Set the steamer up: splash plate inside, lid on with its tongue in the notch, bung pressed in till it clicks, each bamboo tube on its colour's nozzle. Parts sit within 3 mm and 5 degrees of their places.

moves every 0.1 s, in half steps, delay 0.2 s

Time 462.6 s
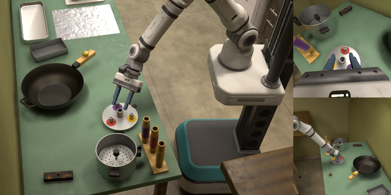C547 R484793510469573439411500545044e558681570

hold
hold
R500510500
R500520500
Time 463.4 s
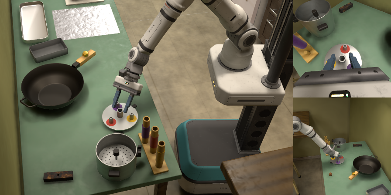C547 R484799510469573439411500546044e554684568

R500510500
hold
hold
R500500500500500500460
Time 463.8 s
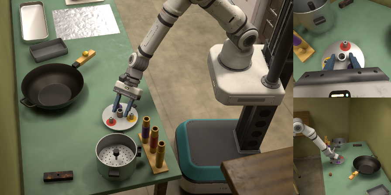C547 R484804510469573439411500546044e552686568

R500500500500500500460
R500500500500500500460
R500498500500500500463
hold
hold
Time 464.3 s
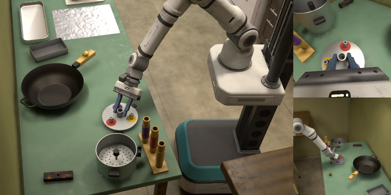C547 R484804510469573439411500546025e552686568

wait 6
R502496500
hold
hold
hold
